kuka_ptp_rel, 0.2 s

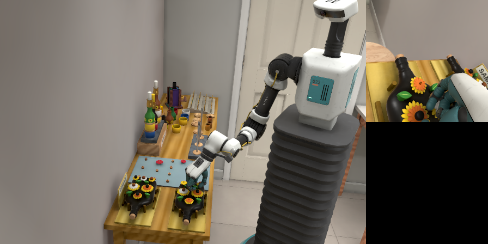R joints -4 15 107 -1 -69 27, 423 -337 84, 0 1 -100, 93 -37 0, 7, tips 17 31 107, 18 62 107, 6 44 71, -10 41 64, -22 40 58. Torso joints 425. Base. Camera 1440 234 977, -75 -48 -45, -55 83 4

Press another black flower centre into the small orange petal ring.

PTP_REL {A1 -2.49, A2 2.00, A3 2.25, A4 -0.12, A5 -0.63, A6 3.92}
GRIP(11.4)
SET_middle({middle_x 0.0, middle_y 0.0, middle_z 1.5})
SET_ring({ring_x 0.0, ring_y 0.0, ring_z 1.4})
